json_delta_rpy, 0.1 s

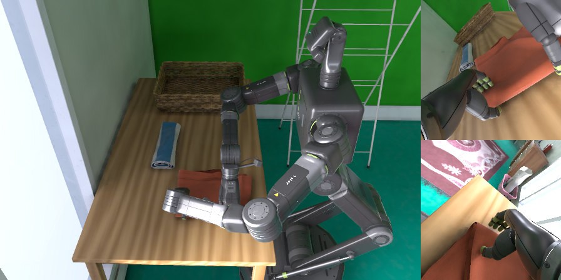R 317 198 29, 0 -10 -99, -5 99 -10, 55, tips 15 12 124, 21 81 126, 4 82 125, -13 82 122, -27 84 109. L 500 210 29, 1 -11 -99, -5 99 -11, 55, tips 15 -12 124, 21 -82 125, 4 -82 126, -13 -82 122, -27 -84 109. Base. Camera 338 1103 1080, 6 -78 -62, -100 -7 0

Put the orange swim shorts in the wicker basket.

{"right": {"position": {"x": 0.4, "y": 0.1, "z": -2.3}, "rotation": {"roll": 0.2, "pitch": 0.0, "yaw": 0.0}, "grip": 0.56}, "left": {"position": {"x": 0.0, "y": 0.4, "z": -2.1}, "rotation": {"roll": 0.1, "pitch": 0.2, "yaw": 0.0}}}
